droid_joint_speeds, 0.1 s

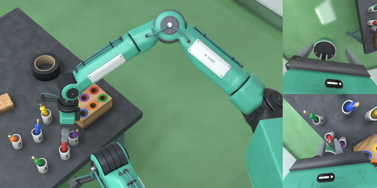R joints -60 138 37 77 137 -52 11, 715 -360 905, 18 30 -94, 1 -95 -30, 30. L joints 114 11 -92 78 112 -97 68, 592 -27 1111, 0 0 -100, 0 -100 0, 110. Torso joints 546. Camera 645 474 2287, -13 -57 -81, -99 16 5

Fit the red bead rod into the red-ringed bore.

[-0.02, 0.00, 0.02, -0.04, 0.02, -0.03, -0.03, 1.00, 0.00, 0.00, 0.00, -0.01, 0.00, 0.00, 0.00, 0.00, 0.000]
